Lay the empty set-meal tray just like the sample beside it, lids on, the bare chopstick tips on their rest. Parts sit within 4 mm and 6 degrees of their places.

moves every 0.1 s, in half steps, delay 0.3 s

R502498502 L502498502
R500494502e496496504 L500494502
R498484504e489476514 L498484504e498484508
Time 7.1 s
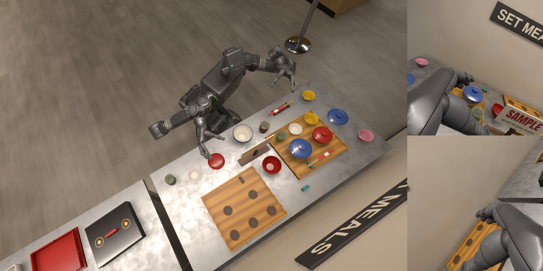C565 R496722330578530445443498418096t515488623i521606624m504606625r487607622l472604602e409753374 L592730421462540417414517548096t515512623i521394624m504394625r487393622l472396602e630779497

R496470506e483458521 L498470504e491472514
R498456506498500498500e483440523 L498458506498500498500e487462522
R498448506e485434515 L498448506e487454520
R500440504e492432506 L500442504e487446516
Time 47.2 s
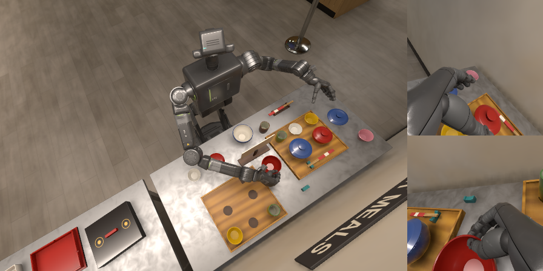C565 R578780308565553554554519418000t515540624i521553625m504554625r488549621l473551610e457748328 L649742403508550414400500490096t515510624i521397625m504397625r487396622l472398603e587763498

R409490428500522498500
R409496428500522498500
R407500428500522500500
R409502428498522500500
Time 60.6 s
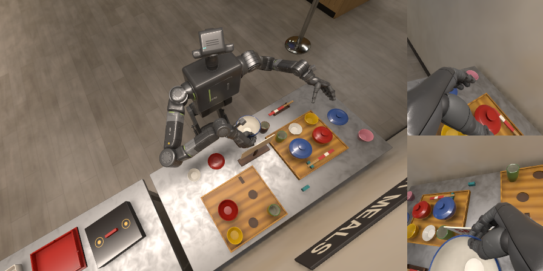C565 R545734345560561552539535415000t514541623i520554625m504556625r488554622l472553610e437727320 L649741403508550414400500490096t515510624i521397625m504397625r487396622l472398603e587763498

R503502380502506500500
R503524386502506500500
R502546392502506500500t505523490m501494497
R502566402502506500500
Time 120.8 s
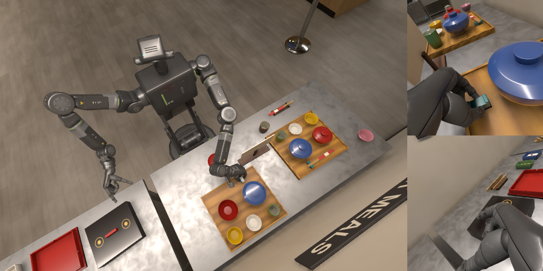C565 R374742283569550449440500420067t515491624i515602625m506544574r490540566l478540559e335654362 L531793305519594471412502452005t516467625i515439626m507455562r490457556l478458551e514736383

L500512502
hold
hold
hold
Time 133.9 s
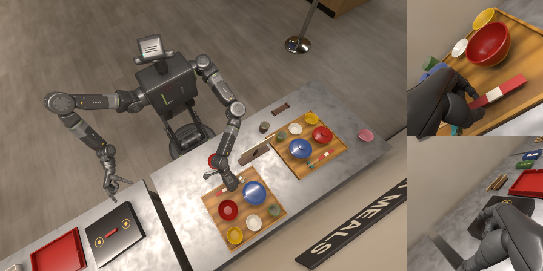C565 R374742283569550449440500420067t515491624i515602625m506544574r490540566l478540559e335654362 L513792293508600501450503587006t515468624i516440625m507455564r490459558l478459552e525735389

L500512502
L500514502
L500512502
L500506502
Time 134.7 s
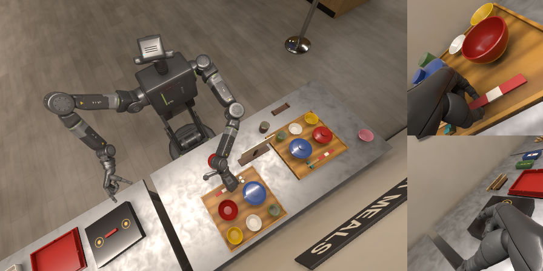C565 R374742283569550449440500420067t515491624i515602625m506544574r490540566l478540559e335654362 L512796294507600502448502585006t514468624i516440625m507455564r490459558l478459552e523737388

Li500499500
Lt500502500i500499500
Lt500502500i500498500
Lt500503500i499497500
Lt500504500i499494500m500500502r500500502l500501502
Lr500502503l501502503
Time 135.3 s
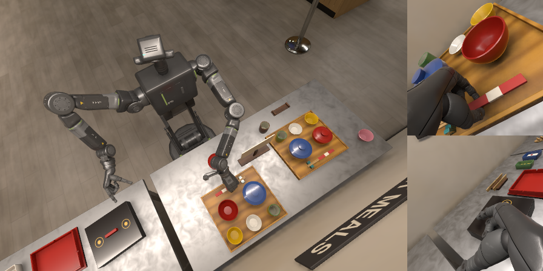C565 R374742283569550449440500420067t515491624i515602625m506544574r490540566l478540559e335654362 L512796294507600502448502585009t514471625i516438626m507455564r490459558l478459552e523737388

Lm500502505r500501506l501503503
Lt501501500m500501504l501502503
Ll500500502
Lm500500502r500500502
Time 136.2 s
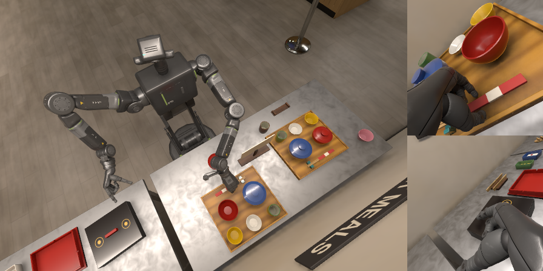C565 R374742283569550449440500420067t515491624i515602625m506544574r490540566l478540559e335654362 L512795294507600502448502585016t515475625i515432626m507457571r490460565l479462558e523737388

hold
hold
hold
L497476514496496506500t500502500i500498500
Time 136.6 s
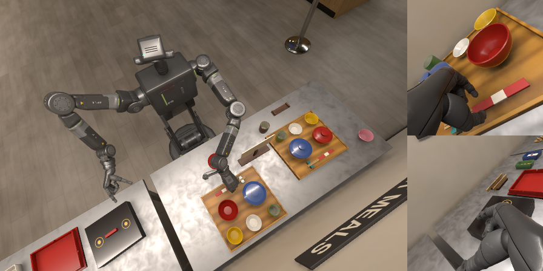C565 R374742283569550449440500420067t515491624i515602625m506544574r490540566l478540559e335654362 L512790294507600502448502585015t515475625i515431626m506457573r490460566l478462559e525734388

L493454526492494512500t500507500i500493500
L490444544485488521500t500513500i500488500
L486456555481486527500i500489500
L484472561479484531500t500507500
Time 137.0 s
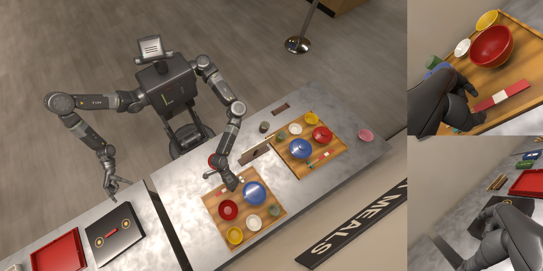C565 R374742282569550449440500420067t515491624i515602625m506544574r490540566l478540559e335654362 L511786295504600499446503584019t515477625i515429626m506457574r490460566l478462559e528733390

L482484561479484531500e548528562
L482494561479482531500e541532566
L482498561477482529500e535536567
L481500563475482529500e529542571
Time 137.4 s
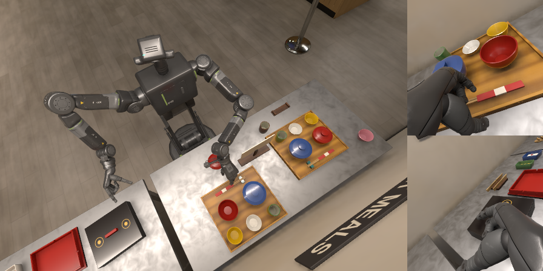C565 R374742283569550449440500420067t515491624i515602625m506544574r490540566l478540559e335654363 L507780306485598484437503578036t515488625i515418626m506457574r490460566l478462559e539738402

L481502563475484527500
L482500561473484527500
L480502561473482527500
L480504561471482525500
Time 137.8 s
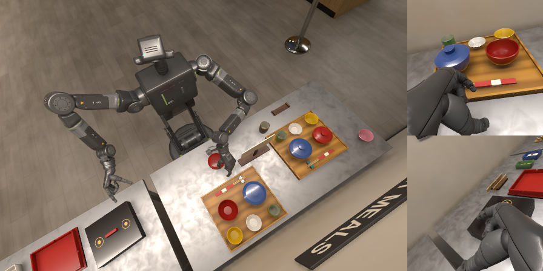C565 R374742283569550449440500420067t515491624i515602625m506544574r490540566l478540559e335654362 L503780317470589466428502569036t515488625i515418626m506457574r490460566l478462559e545745416

L480512561471482523500
L480524561471484523500e491550580
L480536557471484521500e483550579
L484546547477488517500
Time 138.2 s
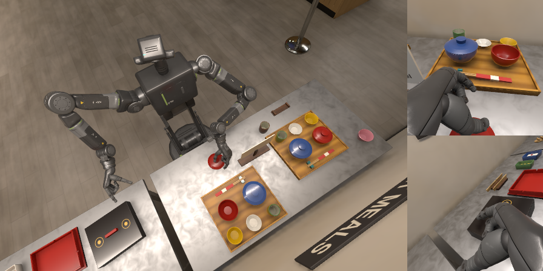C565 R373742283569550449440500420067t515491624i515602625m506544574r490540566l478540559e335654362 L498781330461573443419502558036t515488625i515418626m506457574r490460566l478462559e545755431

L489546532484492511500
L497532516492496506500
L500514504
hold
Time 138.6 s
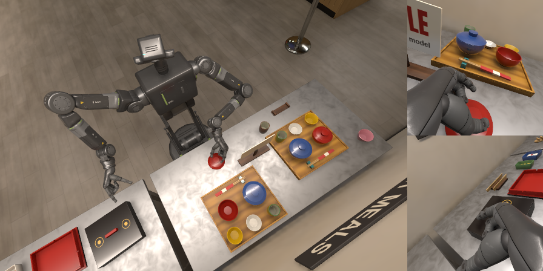C565 R373742283569550448440500420067t515491624i515602625m506544574r490540566l478540559e335654362 L494789337459560431414501552036t515488625i515418626m506457574r490460566l478462559e542764444

hold
hold
hold
hold
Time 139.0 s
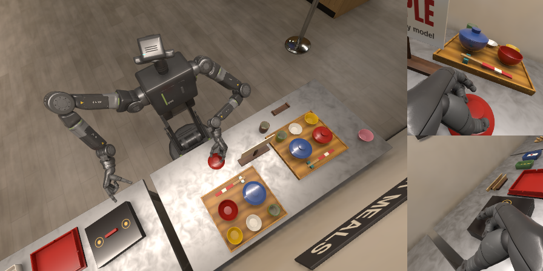C565 R373742283569550448440500420067t515491624i515602625m506544574r490540566l478540559e335654362 L494789337459559431414501551036t515488625i515418626m506457574r490460566l478462559e541765446

L502502500
hold
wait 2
L504510500t500497500i500502500
L504522500498498502500t500494500i500503500
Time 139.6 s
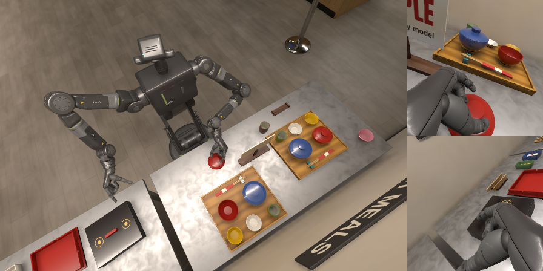C565 R373742283569550448440500420067t515491624i515602625m506544574r490540566l478540559e335654362 L494790337459559431414501551036t515488625i515418626m506457574r490460566l478462559e541766446

L504528500t501486499i501511499m500500498r500500498l501499499
L500524502t500498500i500502500m500500501r499500500l501499500
L502514500t500504500i500498500r500500501l500500501
Lt499507500r500500501
L502500500
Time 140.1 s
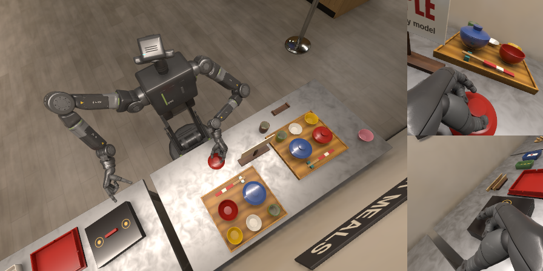C565 R373742283569550448440500420067t515491624i515602625m506544574r490540566l478540559e335654362 L494794337459558430414501551023t516479624i516425625m506457573r490460565l479461559e539767447

hold
hold
Lt500494500i500505500
hold
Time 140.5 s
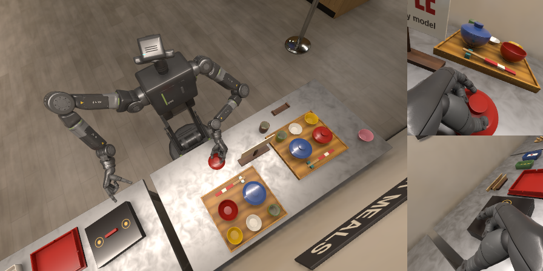C565 R373742283569550448440500420067t515491624i515602625m506544574r490540566l478540559e335654362 L494795337459558430414501551032t515486624i515421626m506457575r490460566l478461560e538768447

Li500505500
Lt500496500i500506500
Lt500496500
Lt500496500
Lt500497499i500504499m500500499l501500499
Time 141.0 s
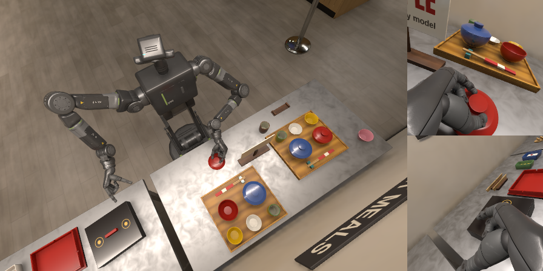C565 R373742283569550448440500420067t515491624i515602625m506544574r490540566l478540559e335654362 L494795337459558430414501551023t515480624i515427626m506457575r490460566l478461560e538768447

Lt501493499i501509498m500500497r500500498l501499498
Lt501489498i501513497r500500497l501500497
Li501511498m501500497r500500497l501500497
L502488496t501488498i501512498m501500497r500500497
L505466486m500500497r500500497l501500497e513486480
L509444466m500500497r500500497e516478461
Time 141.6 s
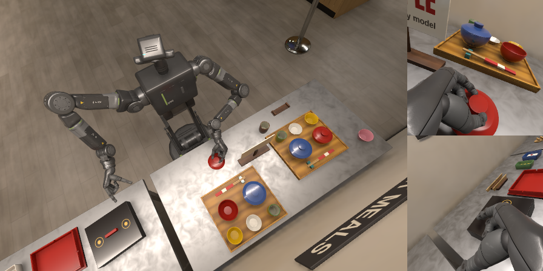C565 R373742283569550448440500420067t515491624i515602625m506544574r490540566l478540559e335654362 L494795337459558430414501551020t515479624i515429625m506457572r490460564l479461557e538768447

L514432443e512474440
L517434419m500500497r500499497l500500498e505474426
L520442405e499474418
L522452401m500500497r500499498l500499498e493474418
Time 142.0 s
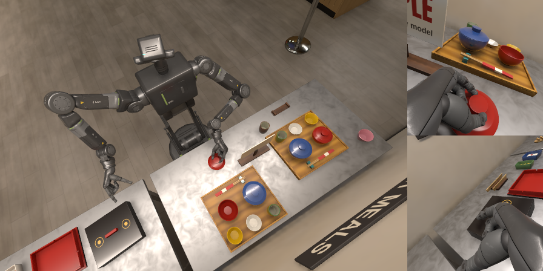C565 R373742283569550448440500420067t515491624i515602625m506544574r490540566l478540559e335654362 L495788333459558430414501551020t515479624i515430626m507457568r490460560l480461554e541765440

L522454399e489470418
L522452399m500499498r499499498l500499499
L522452399
L520458399
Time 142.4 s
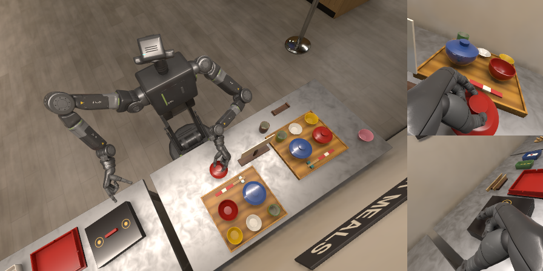C565 R373742283569550448440500420067t515491624i515602625m506544574r490540566l478540559e335654362 L499777314459558430414501551020t515479624i515430626m507457565r490459558l479460552e540759424

L520462397m500499499r500498499l500499500e473458419
L522474395500500498500e467456419
L524486393e457456420
L522506395500500500500e441464424
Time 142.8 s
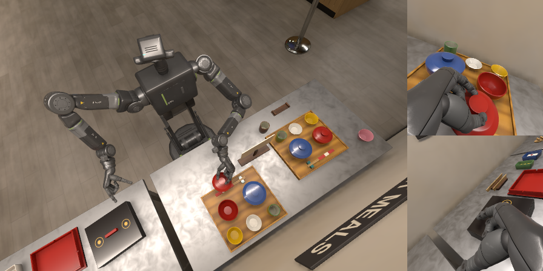C565 R374742283569550448440500420067t515491624i515602625m506544574r490540566l478540559e335654362 L503768291459558430414501551021t515479624i515430626m507456563r490458556l478459551e535752409

L520524401e431468425
L515540417
L510542442
L507532470
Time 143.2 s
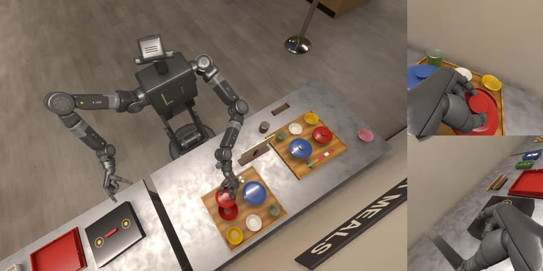C565 R374742283569550448440500420067t515491624i515602625m506544574r490540566l478540559e335654362 L507767272459558430414501551021t515479624i515430626m506455562r490457556l478459551e525744393

hold
L504504502
hold
L502500502
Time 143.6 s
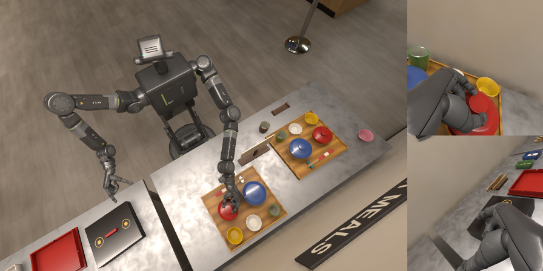C565 R374742282569550449440500420067t515491624i515602625m506544574r490540566l478540559e335654362 L509774261459558430414501551021t515479624i515430626m506455562r490457556l478459551e516742386

hold
hold
hold
hold
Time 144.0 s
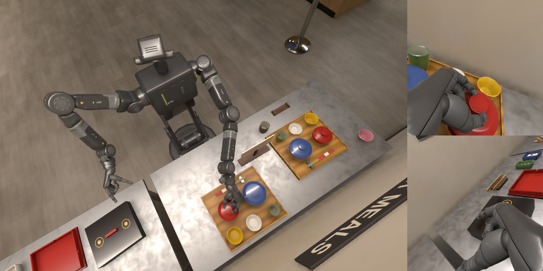C565 R374742283569550449440500420067t515491624i515602625m506544574r490540566l478540559e335654362 L509775261459558430414501551021t515479624i515430626m506455562r490457556l478459551e516742386

L500496506
hold
L500496504
Lt500488497
hold
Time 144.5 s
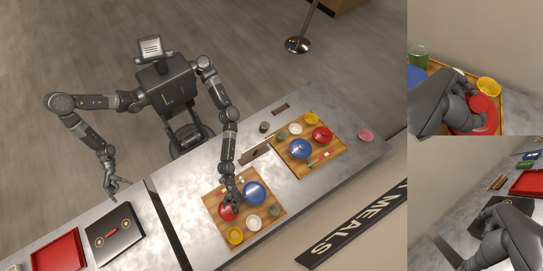C565 R374742283569550449440500420067t515491624i515602625m506544574r490540566l478540559e335654362 L509775262459558430414501551021t515479624i515430626m506455562r490457556l478459551e516742387

hold
L500500504
L498506504
L498510504
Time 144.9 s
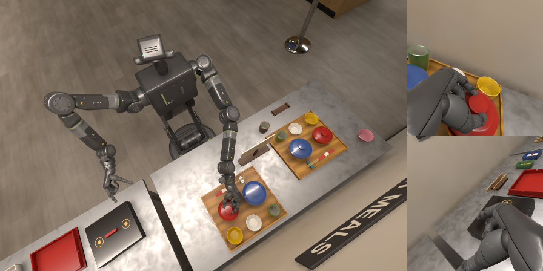C565 R374742283569550449440500420067t515491624i515602625m506544574r490540566l478540559e335654362 L509774262459558430414501551021t514478624i515429626m506455562r490457556l478459551e516742387

L498512504
L500510502
L500510502
hold
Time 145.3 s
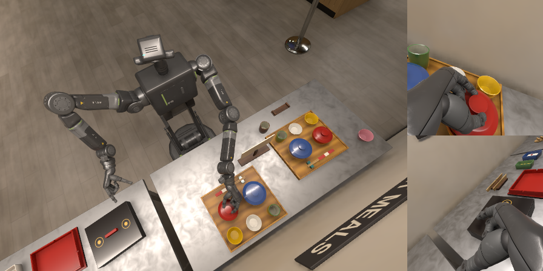C565 R374742283569550449440500420067t515491624i515602625m506544574r490540566l478540559e335654362 L508776262459558430414501551021t514478624i515429626m506455562r490457556l478459551e515743387

hold
hold
Lt501494499i501506499
Lt499500500i500501500
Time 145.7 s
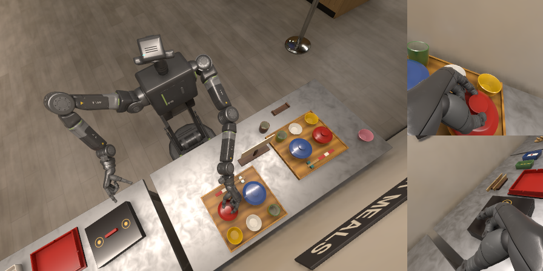C565 R374742283569550449440500420067t515491624i515602625m506544574r490540566l478540559e335654362 L508778262459558430414501551022t515479624i515429626m506455562r490457556l478459551e514744387

Lt500501500i500499500
Lt500501500i500498500
Lt500502500i500498500
Lt500503500i500498500
Lt500507500i500493500m500501504r500502504l500500502
Lt500504500m500502507r500501503l500501503
Li500496499m500502508r500502507l501502506
Lm500500506r500501505
L502486504m500499505r500500504l500500503
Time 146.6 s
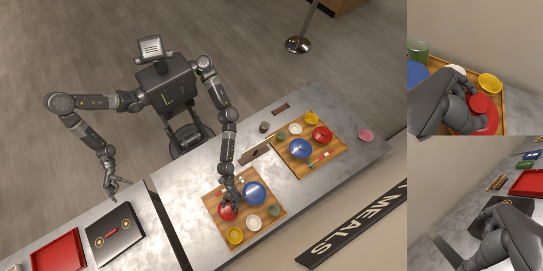C565 R374742283569550449440500420067t515491624i515602625m506544574r490540566l478540559e335654362 L508778262459558430414501551030t514485624i515423626m507456565r490458558l478459552e514744387

L500468508r500500502l500500502
L499446524500496500500r500500502
L494432546500490500500e549502530
L493424564498486502500r500501501l501500501e555506538
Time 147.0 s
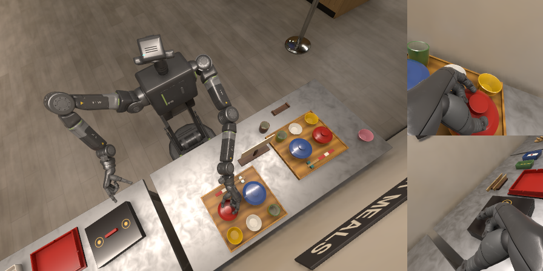C565 R374742283569550449440500420067t515491624i515602625m506544574r490540566l478540559e335654362 L508777262459558430414501551032t514485624i515420625m506456573r490459564l478460558e516744387

L491424574498484502500e549506536
L489426576500484502500e539504532
L489428576500484502500e533500525
L489438566500486502500e523498519
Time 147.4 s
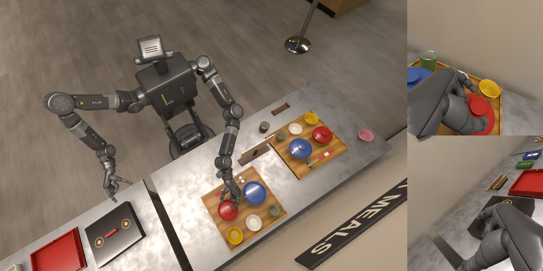C565 R374742283569550449440500420067t515491624i515602625m506544574r490540566l478540559e335654362 L507762273465558426410501543032t514485624i515420625m506456574r490460566l479461559e526744394

L494452552500488502500e516498513
L495470532500492502500e508498504
hold
hold
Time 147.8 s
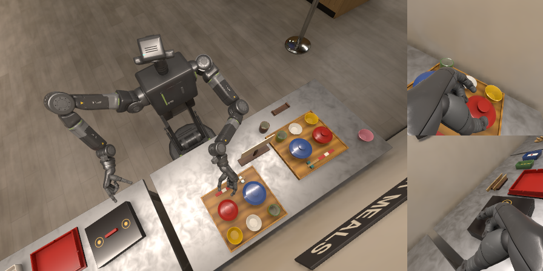C565 R374742283569550449440500420067t515491624i515602625m506544574r490540566l478540559e335654362 L505751284471558423406500535032t514485624i515420625m506456574r490460566l479461559e531744398

L502498502
L502498502
hold
hold
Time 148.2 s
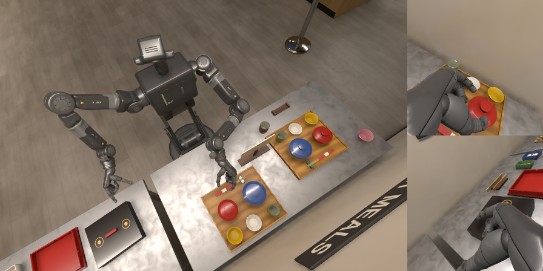C565 R374742283569550449440500420067t515491624i515602625m506544574r490540566l478540559e335654363 L505749287473557423406500533032t514485624i515420625m506456574r490460566l479461559e531744398

hold
L502500500
hold
hold
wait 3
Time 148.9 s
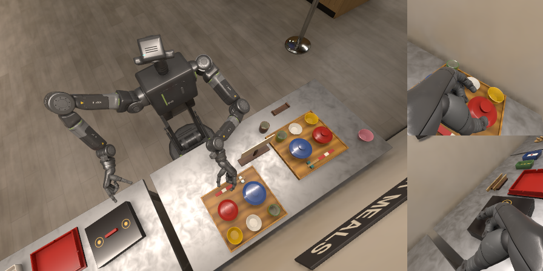C565 R374742283569550449440500420067t515491624i515602625m506544574r490540566l478540559e335654363 L505749287473557423406500533032t514485624i515420625m506456574r490460566l479461559e531744398

hold
hold
hold
hold
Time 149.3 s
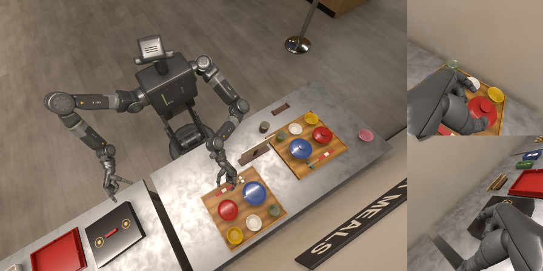C565 R374742283569550449440500420067t515491624i515602625m506544574r490540566l478540559e335654363 L505749287473557423406500533032t514485624i515420625m506456574r490460566l479461559e531744398

hold
hold
hold
hold
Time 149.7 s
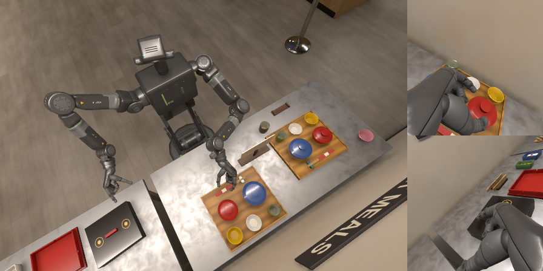C565 R374742283569550449440500420067t515491624i515602625m506544574r490540566l478540559e335654363 L505749287473557423406500533032t514485624i515420625m506456574r490460566l479461559e531744398

done
